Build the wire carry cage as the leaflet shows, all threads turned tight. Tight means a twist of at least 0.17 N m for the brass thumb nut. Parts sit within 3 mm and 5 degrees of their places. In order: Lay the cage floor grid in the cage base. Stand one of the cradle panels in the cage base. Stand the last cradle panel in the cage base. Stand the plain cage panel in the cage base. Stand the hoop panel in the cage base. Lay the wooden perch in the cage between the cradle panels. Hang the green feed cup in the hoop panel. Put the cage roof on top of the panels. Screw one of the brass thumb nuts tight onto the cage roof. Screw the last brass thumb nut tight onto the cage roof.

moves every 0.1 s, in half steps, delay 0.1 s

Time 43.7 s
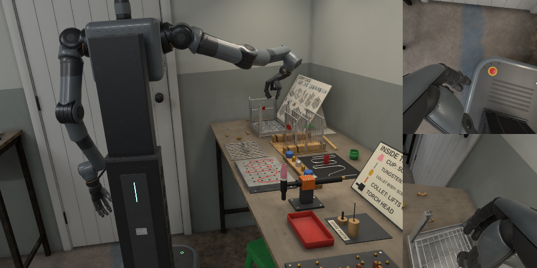C519 R591603680500600503422498562029t517524623i526570625m506570624r487540566e545541613 L374711600565565459546424454096t517513622i529394623m506393625r482393621e361580570

R516498411498462501500
R515498412497462499500
R515498412497462499500
R515498412497462499500
R515498412498464501500
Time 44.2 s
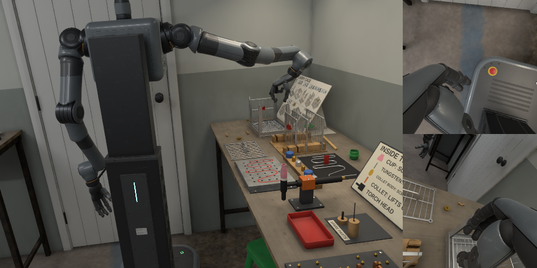C519 R596603656500600502405500531029t517524623i526570625m506570624r487540566e547538607 L374711600565565459546424454096t517513622i529394623m506393625r482393621e361580570

R515498414498464501500e506482477
R515498414497464499500
R515500414497464499500
R512506419498466501500
R510512436500472500500
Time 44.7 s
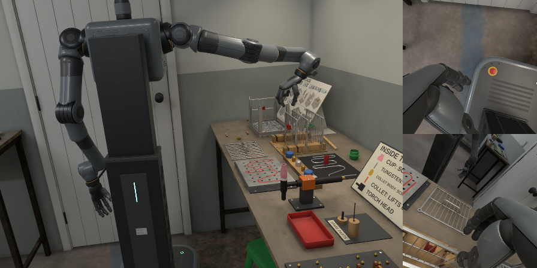C519 R599603635500600501400500501029t517524623i526570625m506570624r487540566e548535601 L374711600565565459546424454096t517513622i529394623m506393625r482393621e361580570

R507518456499480498500
R504514480
R501506496498498501500
hold
hold
